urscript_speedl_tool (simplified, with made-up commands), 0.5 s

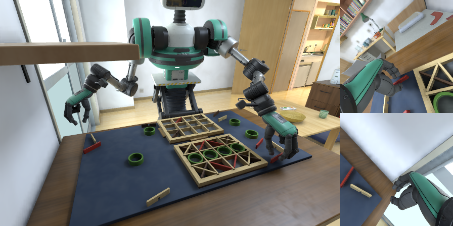R -381 309 632, -6 100 -5, -81 -8 -59, 19, tips 15 30 124, 24 64 125, 6 64 126, -10 40 66, -21 40 59. L 353 347 453, 6 99 -11, -51 12 85, 19, tips 15 -30 124, 23 -63 125, 6 -64 125, -10 -40 66, -21 -39 59. Base. Camera 384, 0 40 92, 100 1 0

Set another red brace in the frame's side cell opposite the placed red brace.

right: speedl(in_tool([0.000, 0.000, 0.000, 0.00, 0.00, 0.00]), a=5)
right: rq_move(204)
right: set_thumb([0.000, 0.000, 0.000])
right: set_index([0.000, 0.000, 0.000])
right: set_middle([0.000, 0.000, 0.000])
right: set_ring([0.000, 0.000, 0.000])
right: set_little([0.000, 0.000, 0.000])
left: speedl(in_tool([0.001, 0.000, 0.009, 0.00, 0.00, 0.00]), a=5)
left: rq_move(250)
left: set_thumb([0.000, -0.018, 0.000])
left: set_index([-0.001, 0.021, 0.001])
left: set_middle([0.000, 0.019, 0.000])
left: set_ring([0.000, 0.000, 0.000])
left: set_little([0.000, 0.000, 0.000])
set_base([0.000, 0.000, 0.000])
